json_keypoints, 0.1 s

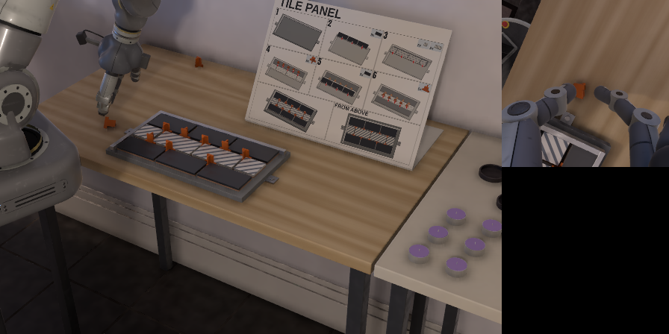R 396 312 64, -25 25 -94, 71 71 0, 24, tips 0 -25 176, 30 125 157, 0 23 178, -30 125 157. Base. Camera -239 -1129 906, 49 67 -56, 80 -60 -2
{"arm": {"points": [425.8, 282.3, 176.0, 380.2, 296.1, 63.6, 411.4, 327.5, 63.5], "thumb": [0.0, -25.0, 176.0], "index": [30.3, 124.7, 157.0], "middle": [0.0, 22.6, 178.1], "ring": [-30.3, 124.5, 157.0]}, "base": [0.0, 0.0, 0.000]}

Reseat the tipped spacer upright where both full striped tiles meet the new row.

{"arm": {"points": [443.6, 256.3, 159.1, 380.2, 289.2, 60.0, 411.7, 321.8, 61.0], "thumb": [0.0, -25.1, 175.5], "index": [30.3, 124.5, 157.1], "middle": [0.0, 22.7, 178.0], "ring": [-30.3, 125.2, 157.1]}, "base": [0.1, 0.0, 0.000]}
